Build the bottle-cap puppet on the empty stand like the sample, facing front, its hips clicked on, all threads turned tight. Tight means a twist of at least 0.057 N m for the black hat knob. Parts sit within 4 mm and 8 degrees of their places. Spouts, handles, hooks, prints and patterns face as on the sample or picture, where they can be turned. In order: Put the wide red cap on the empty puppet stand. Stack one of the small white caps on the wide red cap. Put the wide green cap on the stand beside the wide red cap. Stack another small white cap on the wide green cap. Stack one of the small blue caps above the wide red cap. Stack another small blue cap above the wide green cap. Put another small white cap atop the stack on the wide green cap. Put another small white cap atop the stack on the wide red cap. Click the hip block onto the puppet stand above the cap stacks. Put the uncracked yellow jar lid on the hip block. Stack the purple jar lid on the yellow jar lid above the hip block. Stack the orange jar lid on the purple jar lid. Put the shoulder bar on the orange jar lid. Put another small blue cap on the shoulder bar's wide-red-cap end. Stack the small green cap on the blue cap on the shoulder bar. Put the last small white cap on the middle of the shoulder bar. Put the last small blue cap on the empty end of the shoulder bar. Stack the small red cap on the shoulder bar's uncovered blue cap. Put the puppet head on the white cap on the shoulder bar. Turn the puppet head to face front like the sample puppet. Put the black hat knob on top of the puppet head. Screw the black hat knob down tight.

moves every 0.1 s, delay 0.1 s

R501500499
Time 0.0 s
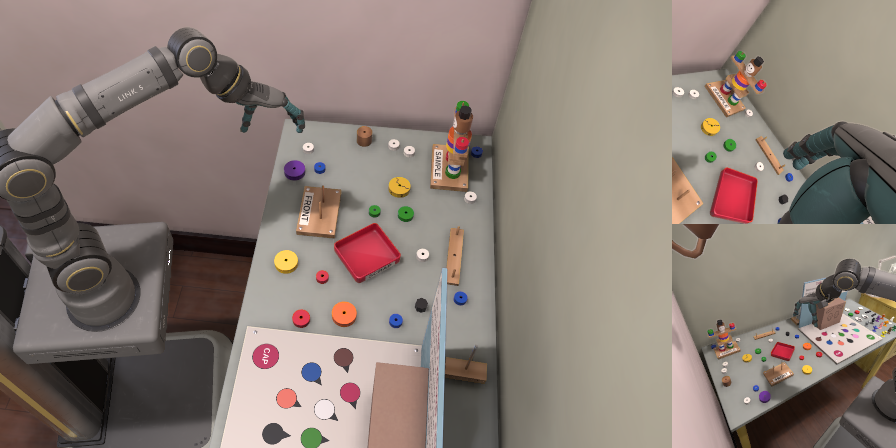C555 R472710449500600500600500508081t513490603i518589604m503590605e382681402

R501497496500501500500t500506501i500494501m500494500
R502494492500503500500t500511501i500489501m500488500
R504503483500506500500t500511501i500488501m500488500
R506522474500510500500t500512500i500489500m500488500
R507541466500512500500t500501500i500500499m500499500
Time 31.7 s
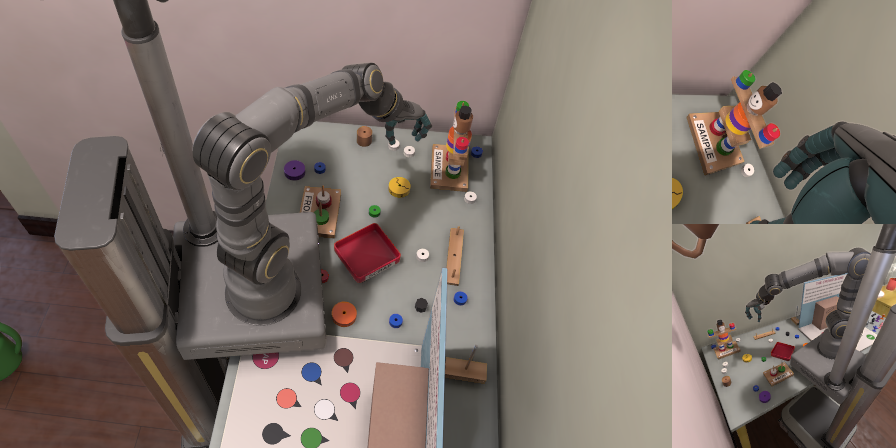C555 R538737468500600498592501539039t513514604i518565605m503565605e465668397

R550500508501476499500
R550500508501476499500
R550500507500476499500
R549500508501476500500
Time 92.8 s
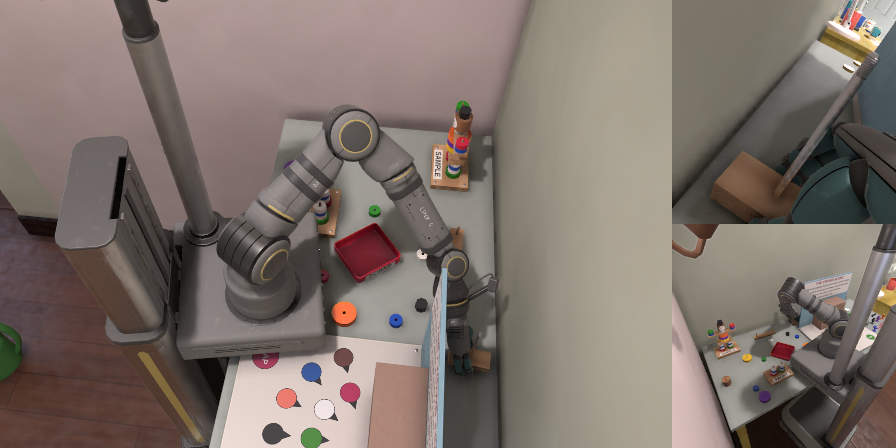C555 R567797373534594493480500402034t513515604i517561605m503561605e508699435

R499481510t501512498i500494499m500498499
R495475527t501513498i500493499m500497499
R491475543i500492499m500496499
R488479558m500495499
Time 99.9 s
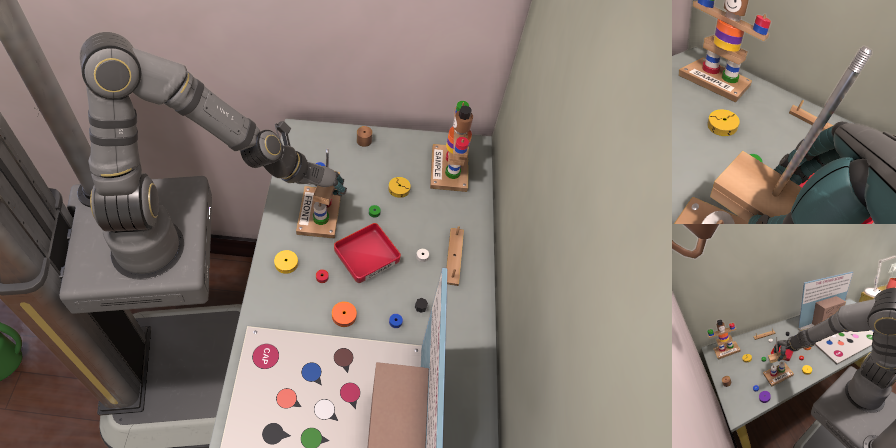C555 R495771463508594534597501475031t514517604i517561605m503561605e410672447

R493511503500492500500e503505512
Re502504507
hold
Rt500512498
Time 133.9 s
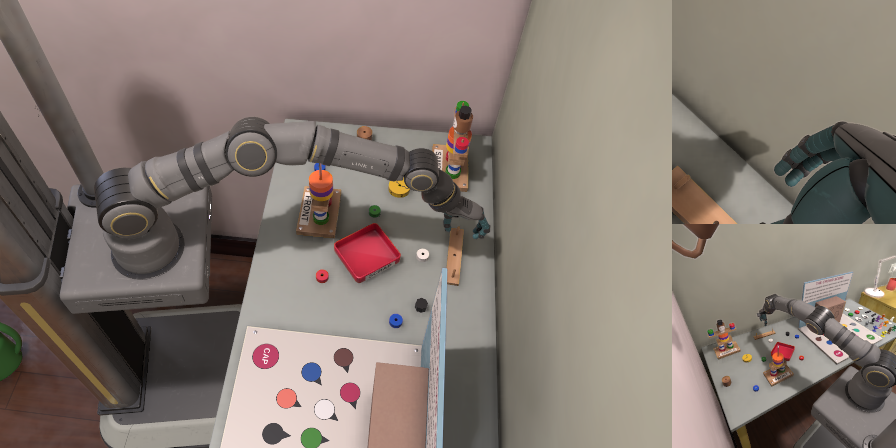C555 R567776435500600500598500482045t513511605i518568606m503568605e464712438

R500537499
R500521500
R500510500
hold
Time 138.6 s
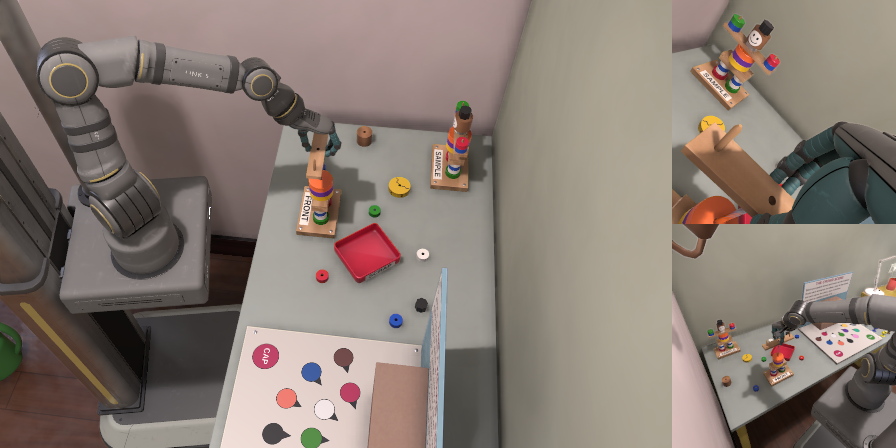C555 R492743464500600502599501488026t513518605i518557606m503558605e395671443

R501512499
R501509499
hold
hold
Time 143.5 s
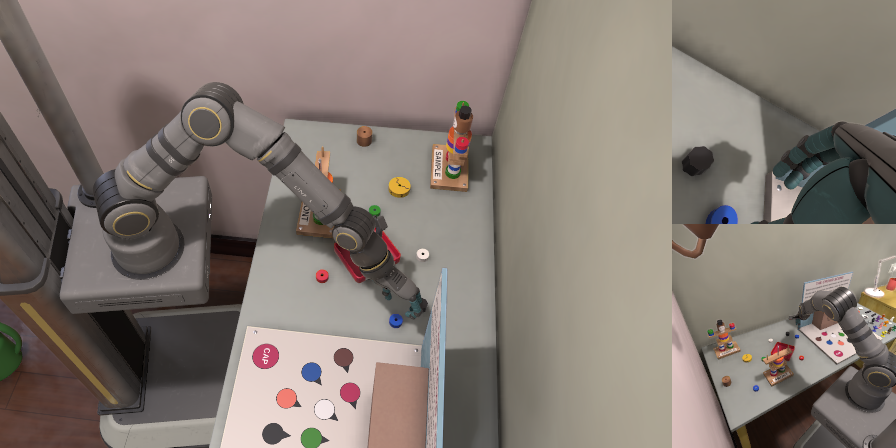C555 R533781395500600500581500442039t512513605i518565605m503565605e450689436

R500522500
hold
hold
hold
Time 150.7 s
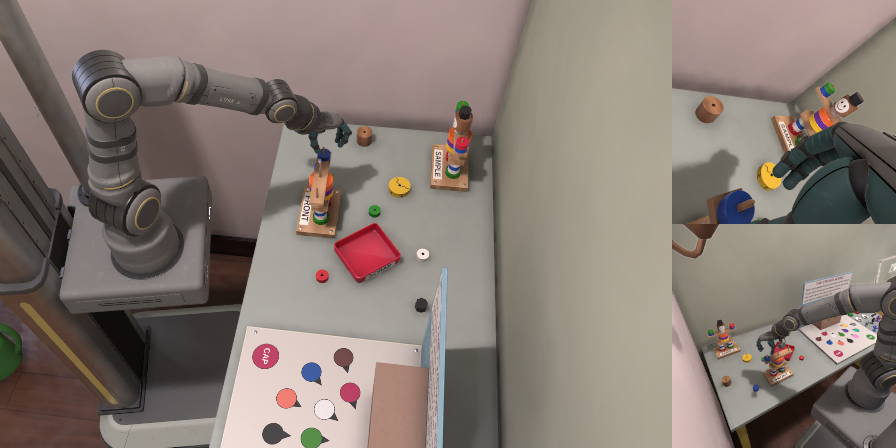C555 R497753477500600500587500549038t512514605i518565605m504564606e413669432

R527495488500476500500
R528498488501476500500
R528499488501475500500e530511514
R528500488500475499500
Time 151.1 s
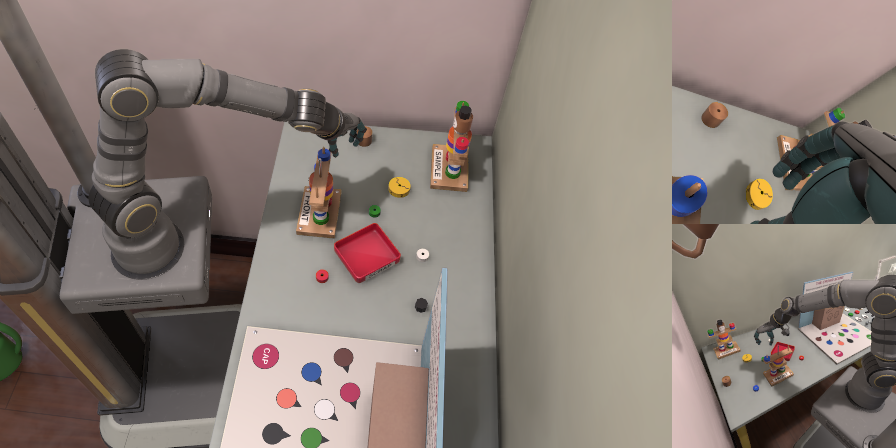C555 R506751473500600500571500571038t512514605i518565605m504565606e420671434

R527500488500476499500
R527501487500476499500
R526505486500477500500
R525513487499477500500
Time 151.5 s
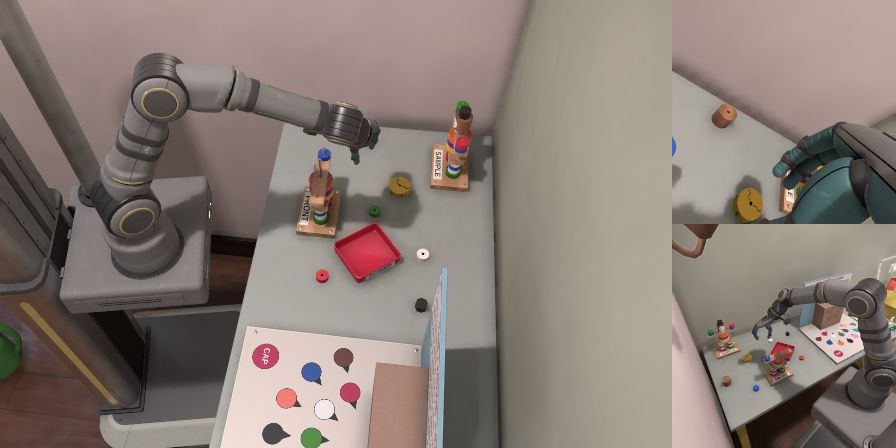C555 R516751469500600500547500588038t512514605i518565605m504565606e432676438

R520528490500482500500
R514542493500488500500
R507552496500494500500
R503555498
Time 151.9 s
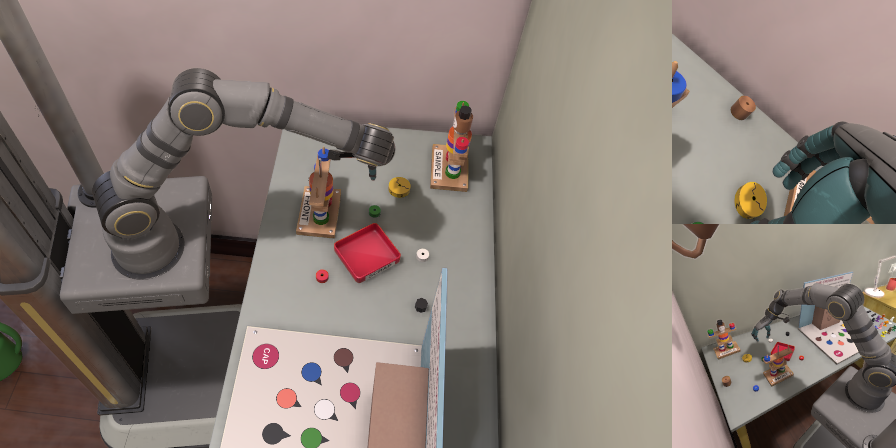C555 R523761466500600500528500596038t512514605i518565605m504565606e444684439

R501556499e519521505
R500555499e518522505
R500547499e516520504
R500537499e513516501
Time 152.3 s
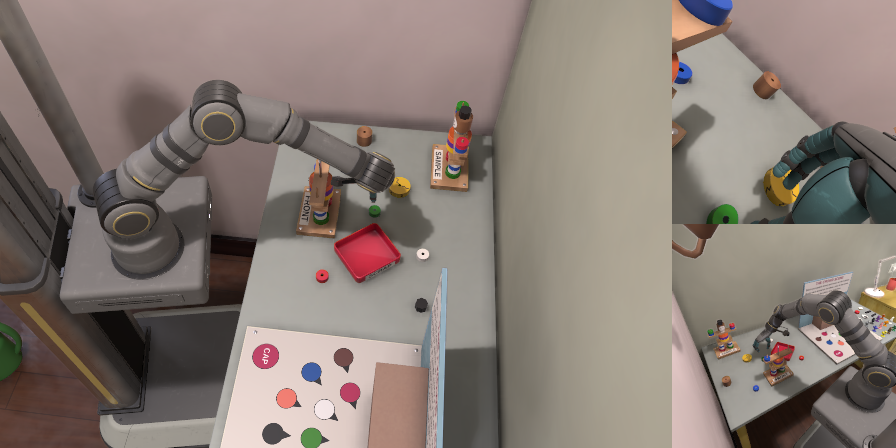C555 R523781466500600500527500596038t512514605i518565605m504565606e452692440

R500521499e508510500
hold
hold
hold
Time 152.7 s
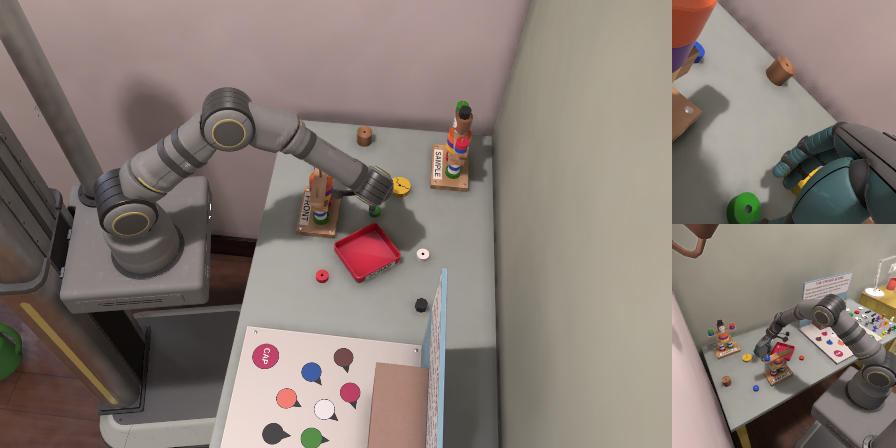C555 R523788465500600500527500596038t512514605i518565605m504565606e455696440

hold
R500500500
R500503500
R500508500
R500514500
R501518500
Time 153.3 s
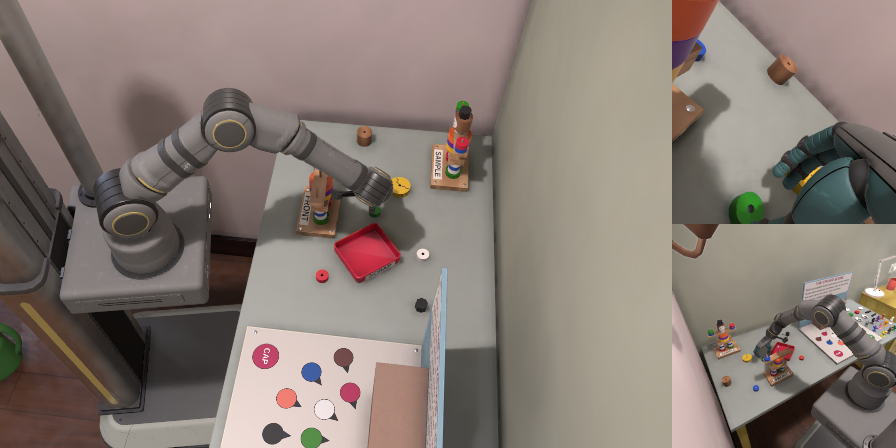C555 R523790465500600500527500596038t512514605i518565605m504565606e455697440

R500520499t501507500i500495500m500494500
R500518499
R500514499i500495500m500494500
Rt500507500i500494500m500494500
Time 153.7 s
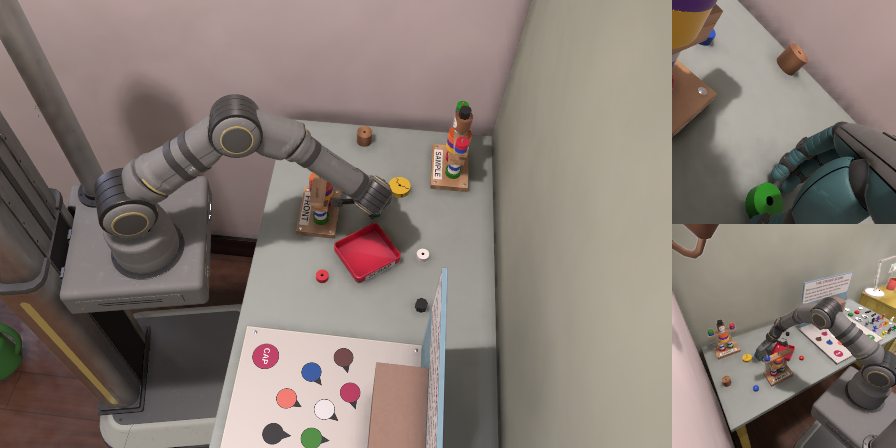C555 R523796465500600500527500596028t513519605i518561605m504560606e458700440

Ri500494500m500494500
Rt500501500i500494500m500494500
Rt500505498i499498499m500498499
Rt500509497i499497498
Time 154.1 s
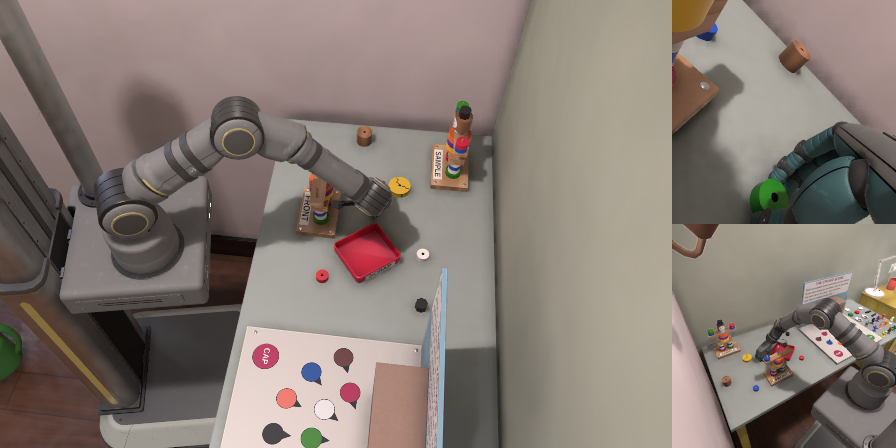C555 R523797466500600500527500596023t513521606i518557606m504556606e458701440

R500495499i500498499
R500485499t500510498i500495499m500497499
R500470500t500508498i500494499
R500455500
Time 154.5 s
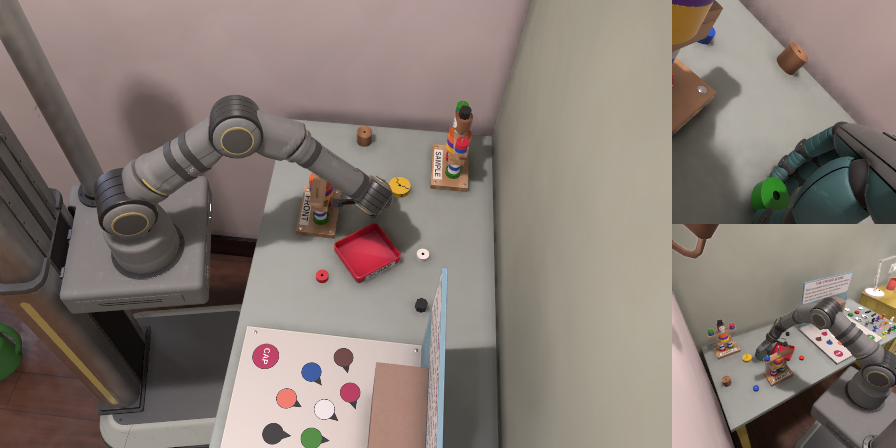C555 R523795465500600500527500596022t513523604i518558605m504556606e458700440

R496445501500501500500
R491441502500503500500e472467502
R481443507500507500500e463463503
R469447513500511500500
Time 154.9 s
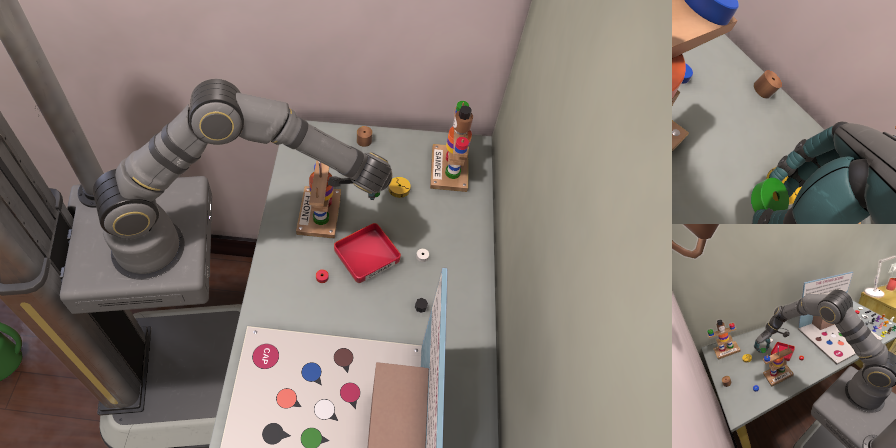C555 R522777466501600500529500596022t513522604i518557605m504556606e451691440

R460451517500515500500
R455453519500516500500
R455454519500516500500
R456455519500516501500
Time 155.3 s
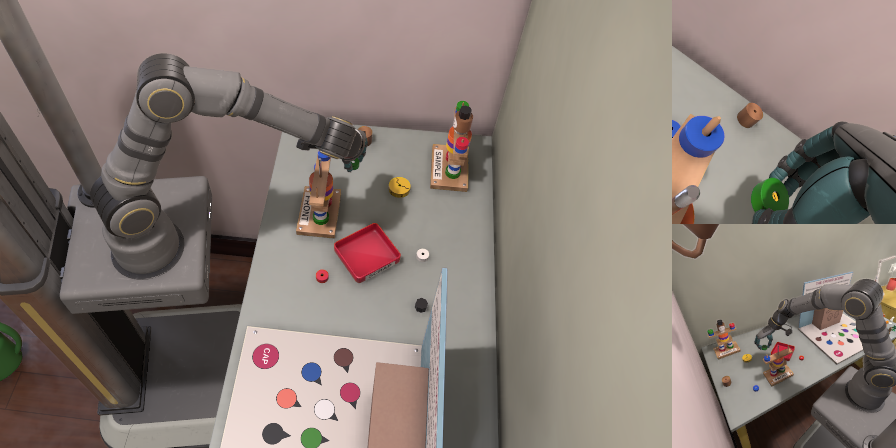C555 R508759472501600499545500589022t513522604i518557605m504556606e433677439

R462463517500514501500
R471478513500511501500
R482491508500507500500
hold
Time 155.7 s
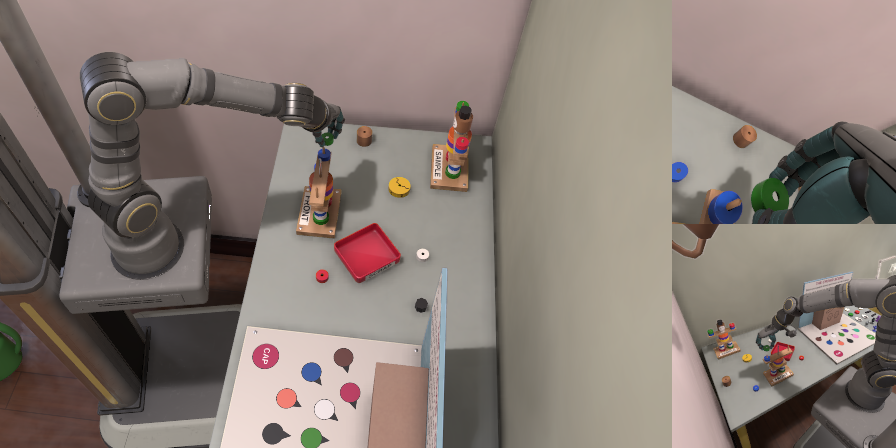C555 R495748478501600499558500581022t513522604i518557605m504556606e416669431

hold
R500500499500500501500
hold
hold
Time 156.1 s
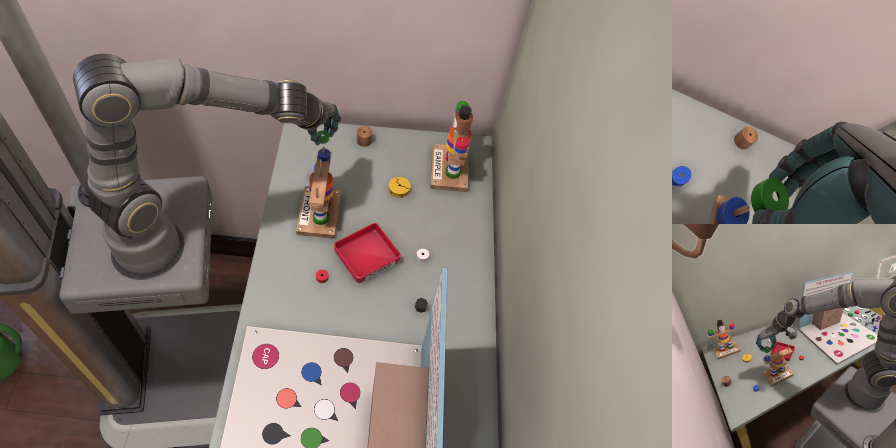C555 R494748478501600499560500580022t513522604i518557605m504556606e414669429

hold
R501509500500500499500
R501518500501500498500
R501525499501500498500
R501524499501500498500
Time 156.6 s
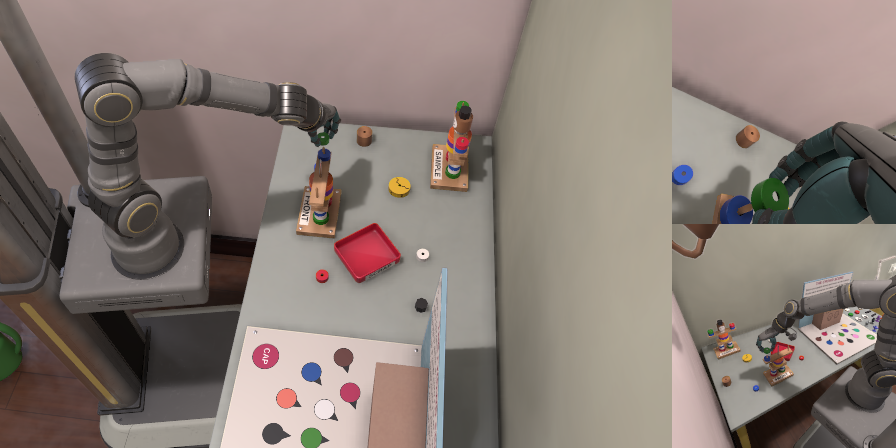C555 R494750478501600499560500580022t513522604i518557605m504556606e415669430

R500520499
R500516500t501506499i500496499
R500509499t500502500i500499500m500499500
R500504499t500499500i500501500m500501500
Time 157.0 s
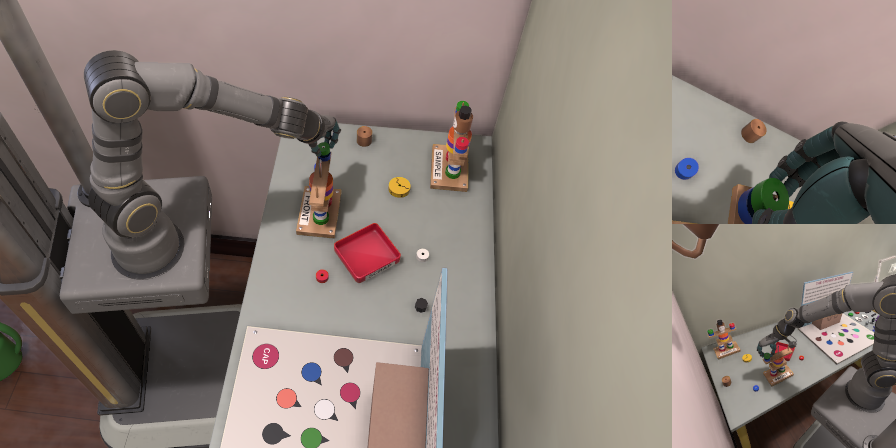C555 R494757478503600500560498580022t513522604i518557605m504556606e417670432

Rt500499500i500502500m500502500
Rt500498500i500502500m500502500
Rt500498500i500503500m500503500
Rt500495500i500505500m500507500
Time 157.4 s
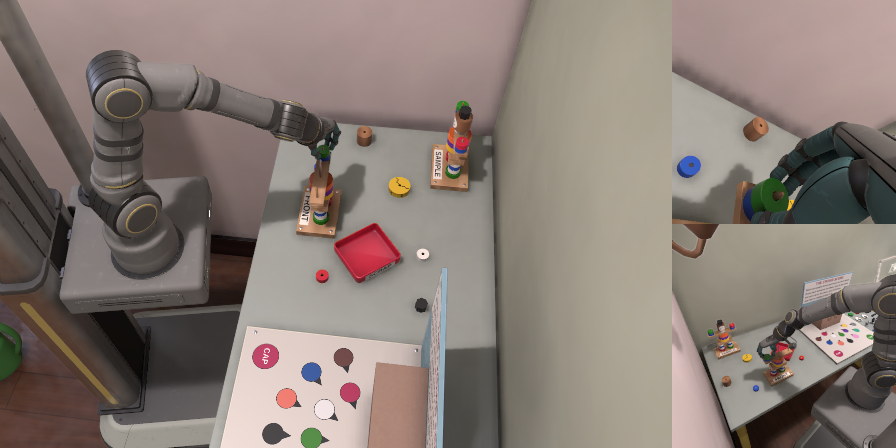C555 R494759478503600500560498580025t513520605i518559605m504557606e418670433

Ri500504500
Rm500504500
hold
Rm500500499
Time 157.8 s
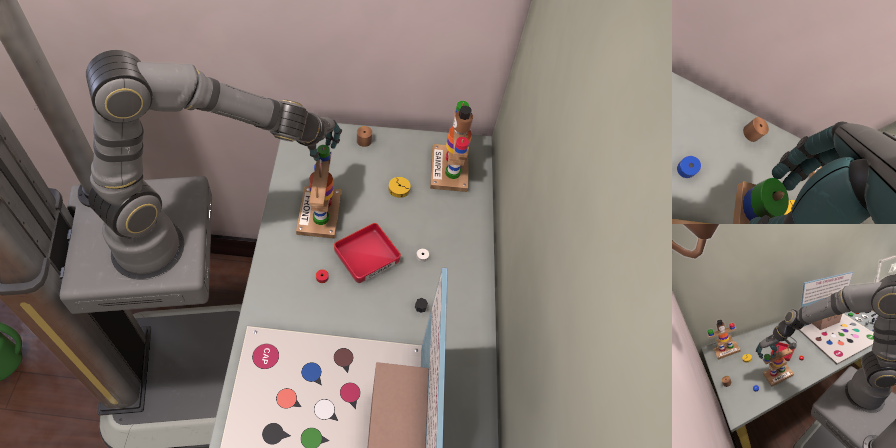C555 R494759478503600500560498580036t513515605i518564605m504564606e418670433

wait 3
R505491499500501500500
R511484498500502500500t500498500i500501500m500501500
R529484496500505500500
R547491493500508501500
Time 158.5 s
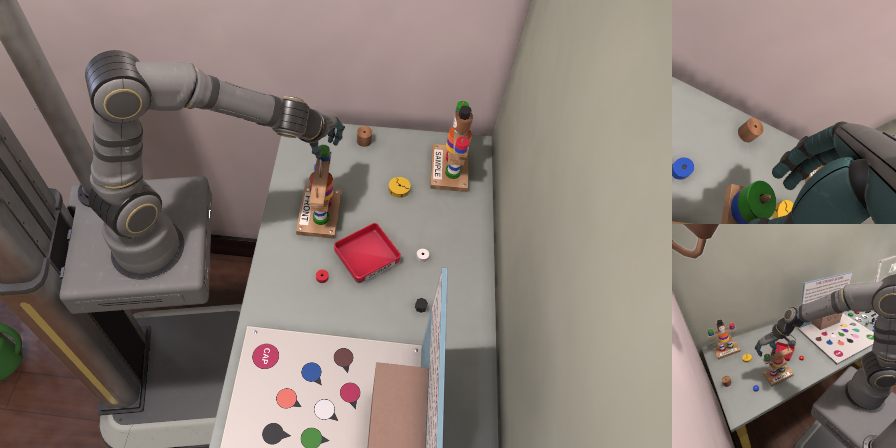C555 R496756478503600500561498579037t513515605i518564605m504564605e417670432

R561498489500511501500
R566500484500512501500
R564500476500513500500e538522521
R562500469500514500500
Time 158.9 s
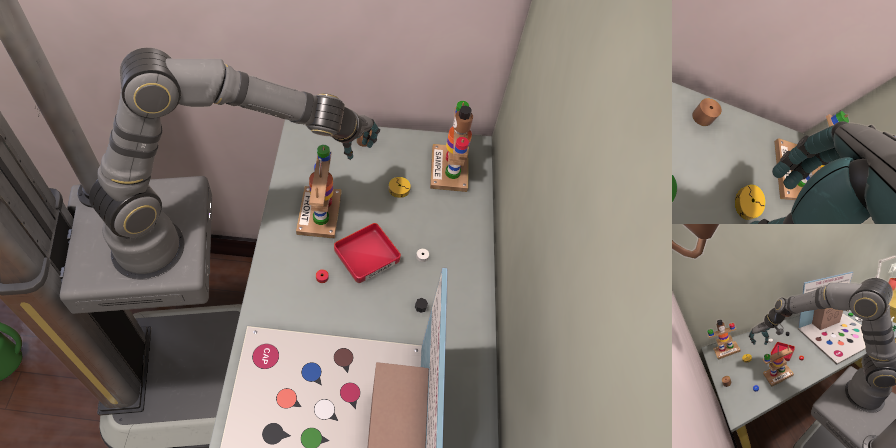C555 R516755474501600499570499571039t513514605i518565605m504565605e427674439

R557501462500514500500
R552501456501514500500
R546501449501514500500
R540500444501514500500
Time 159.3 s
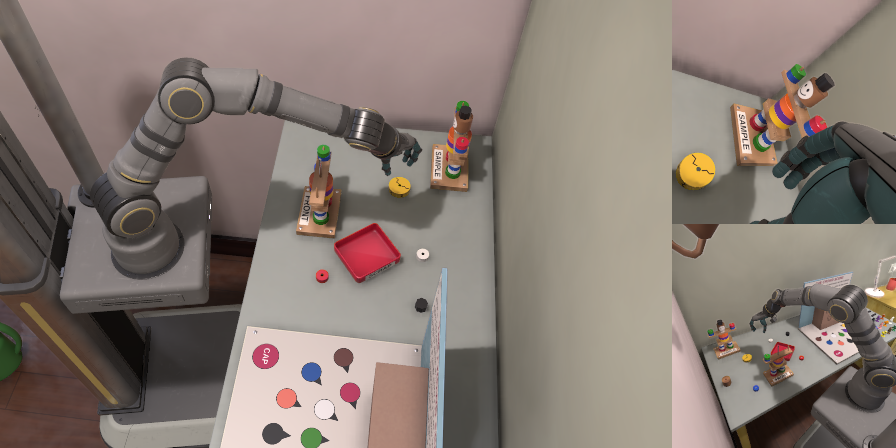C555 R535755461500600500581500558039t513513605i518565605m504565605e440682443

R534500440500513500500
R528503440500512500500
R519516452500509500500
R512532467500506499500
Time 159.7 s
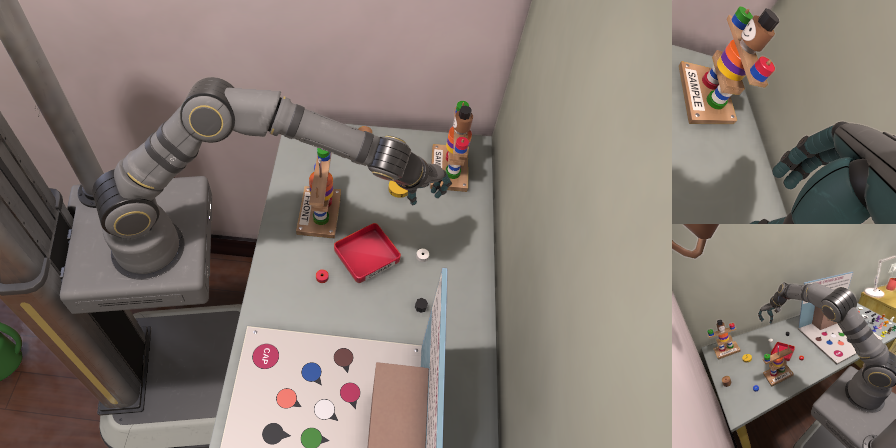C555 R547756441500600500589500545039t513513605i518565605m504565605e449689438

R506546484500503499500e515516497
R502553493
R500555499
R499554500
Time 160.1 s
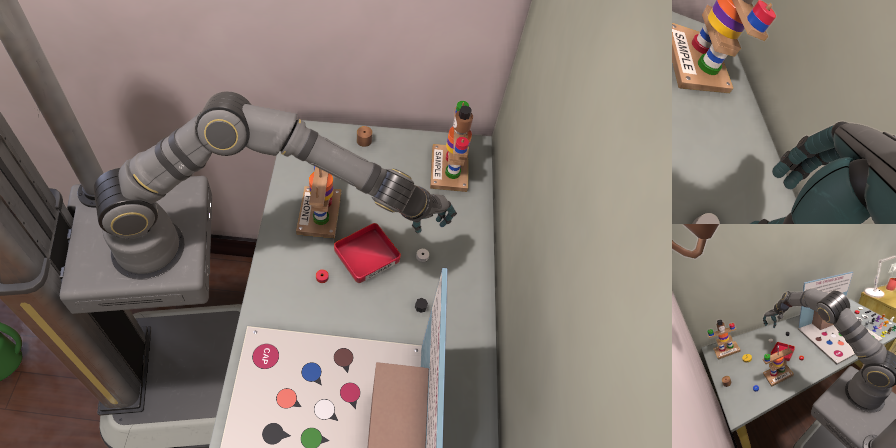C555 R549771435500600500591500542039t513513605i518565605m504565605e455694436

R500546500
R500536500
R500521500
hold
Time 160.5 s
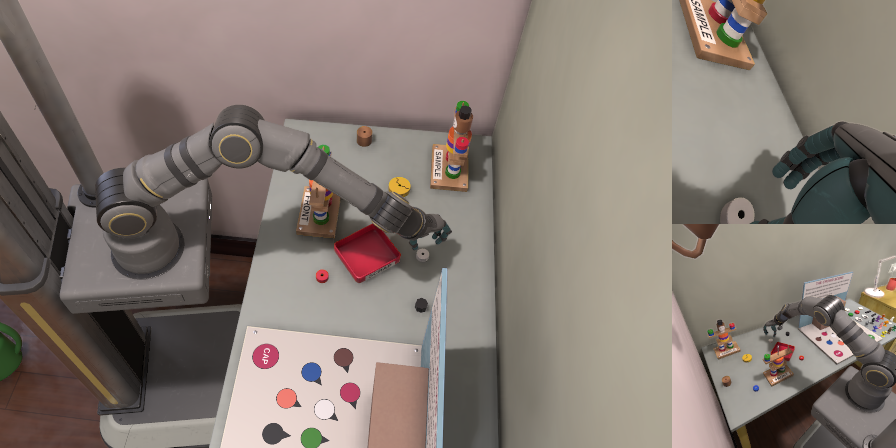C555 R549787435500600500591500542039t513513605i518565605m504565605e459700434

hold
hold
R500505499
R500511499500501500500
R500517499
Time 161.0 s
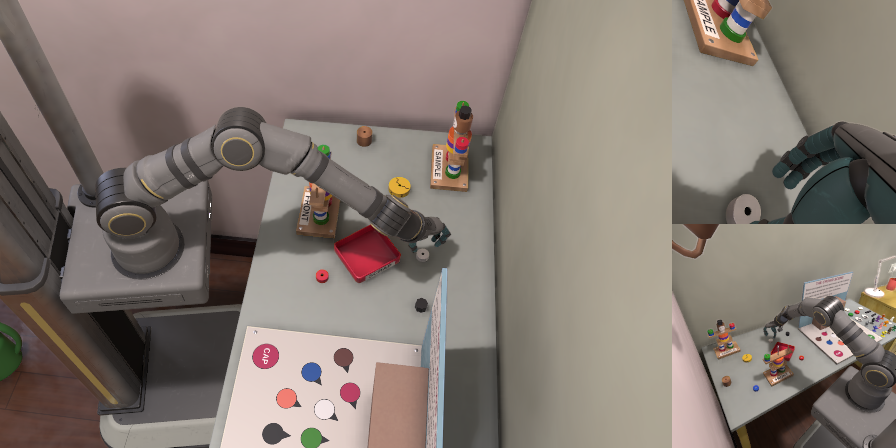C555 R549788435501600500591500542039t513513605i518565605m504565605e460702434

R499520499t500504500i500497500m500498500
R499519499t500506500i500495500m500495500
R500517499i500495500
R500511500t500505500i500494500m500495500
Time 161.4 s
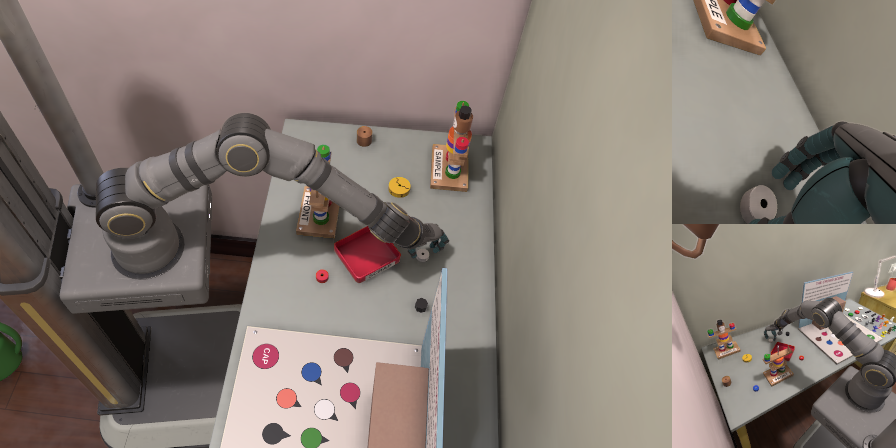C555 R549795435500600500591500541034t513516605i518562605m504563605e462705433

Rt500505500i500494500m500495500
Rt500505500i500494500m500495500
Rt500506500i500494500m500495500
Rt500501499i500499499m500495500
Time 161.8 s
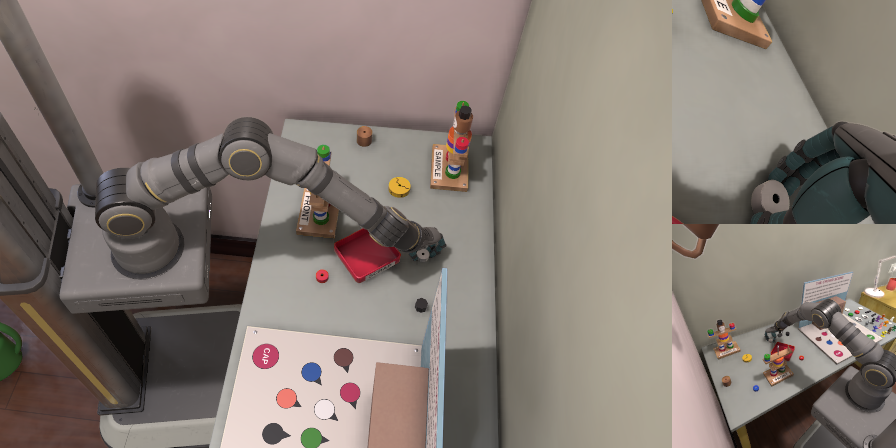C555 R549797435500600500591500541024t513520605i518556606m504557605e463706432

R500499500t500504499i499497499m499500500
R498491501t500509498i499494498m500500499
R495480502m500500499
R485467507t501509498m500498499e483472510
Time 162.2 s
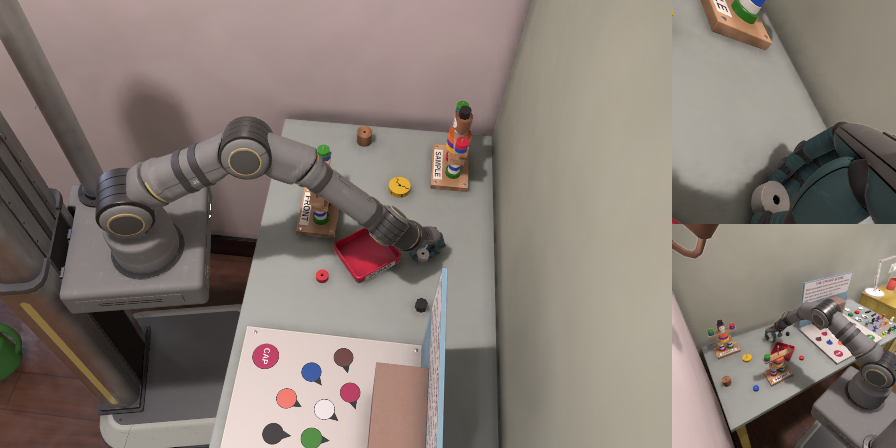C555 R549796435500600500591500541022t512521605i518555605m503556605e463706432

R475459513
R464455519
R458455521
R455456523
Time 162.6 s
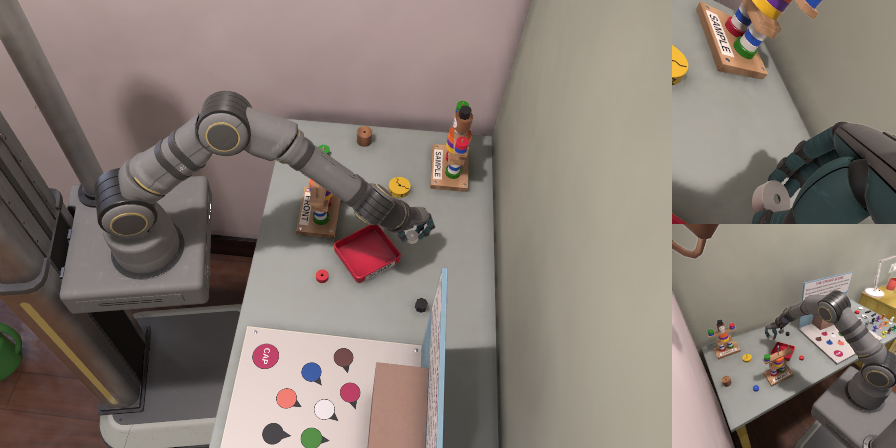C555 R540783440501600500591499541022t512521605i518555605m503556605e455694436

R455456523500501501500
R455456524
R455456523
R454457523
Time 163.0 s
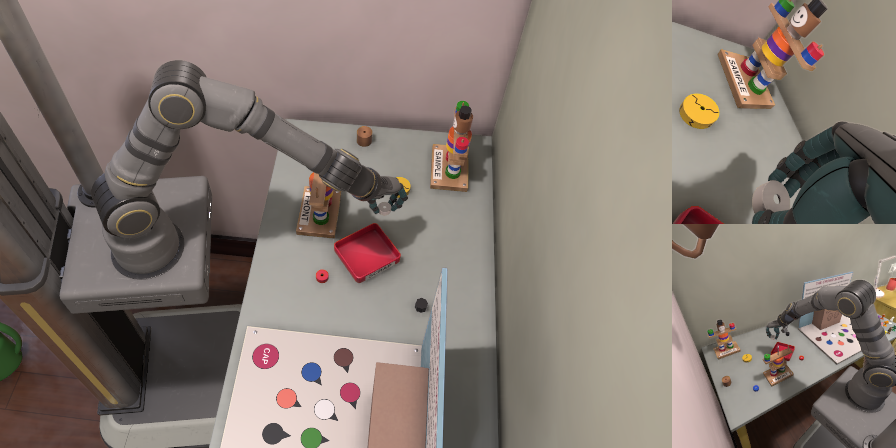C555 R525767448501600500592499540022t512521605i518555605m503556605e438679438

R454457523
R455457523
R455457524
R456459523
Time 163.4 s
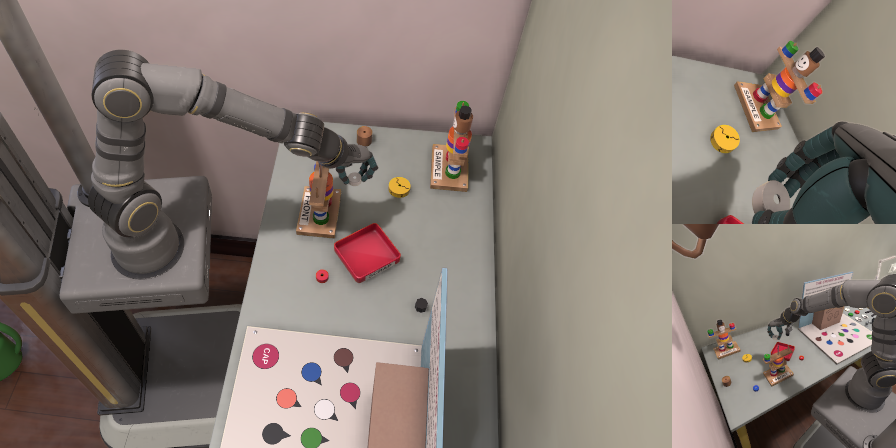C555 R509752456501600500592499540022t512521605i518555605m503556605e419670433

R458462521500501501500
R467474516
R476489512
R487499507
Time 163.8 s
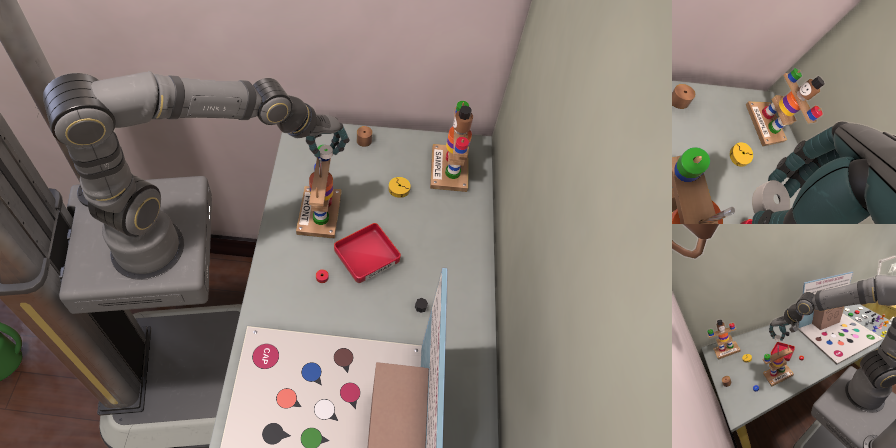C555 R495741463501600500592499539022t512521605i518555605m503556605e406668418

hold
R499500500500500500500
hold
hold
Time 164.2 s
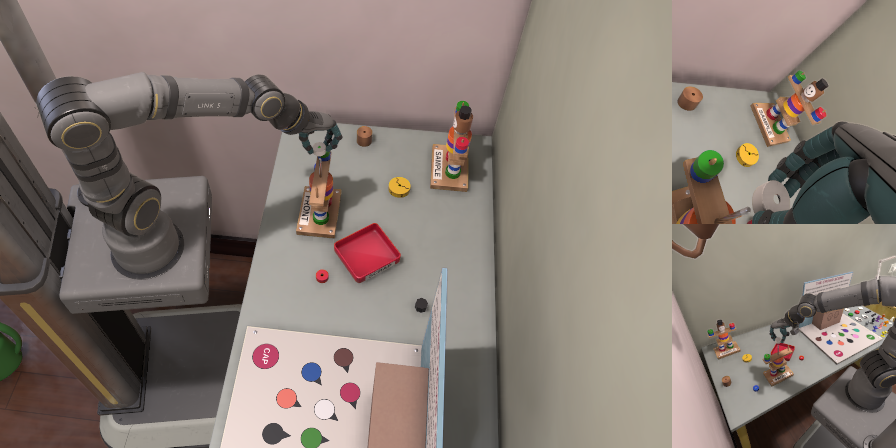C555 R492741465500600500592500539022t512521605i518555605m503556605e405668416

hold
R501508500
R501516500501500499500
R500522500
R500522500
